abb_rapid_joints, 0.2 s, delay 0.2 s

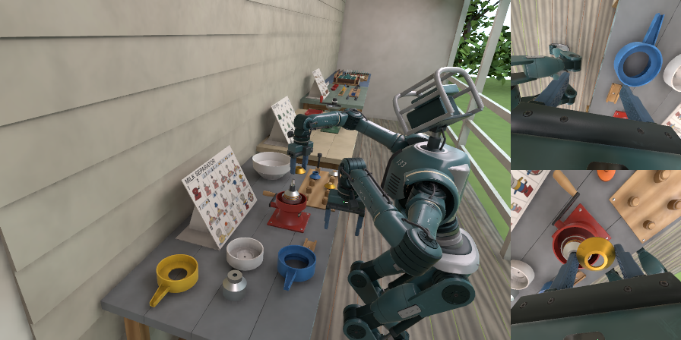R joints 108 18 -96 78 -73 94 89, 503 -57 941, 0 -1 -100, -49 -87 1, 61. L joints 96 84 -73 139 109 -104 -31, 273 302 922, 1 -1 -100, 100 2 1, 85. Torso joints 260. Base. Camera 245 1236 1497, 30 -86 -40, -94 -35 4
T_ROB_R: MoveAbsJ [108.1,17.7,-95.9,78.1,-73.3,93.9,89.3], vmax, fine, tool0;
T_ROB_R: g_MoveTo 60.5;
T_ROB_L: MoveAbsJ [96.2,84.0,-72.6,138.8,108.5,-104.4,-31.3], vmax, fine, tool0;
T_ROB_L: g_MoveTo 84.6;
Set_torso [260.2];
Set_base [0.0,0.0,0.0];

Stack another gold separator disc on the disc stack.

T_ROB_R: MoveAbsJ [107.3,7.1,-95.3,68.9,-73.4,93.5,90.8], vmax, fine, tool0;
T_ROB_R: g_MoveTo 54.5;
T_ROB_L: MoveAbsJ [96.3,83.9,-72.5,138.8,108.6,-104.4,-31.2], vmax, fine, tool0;
Set_base [-0.1,0.0,0.0];
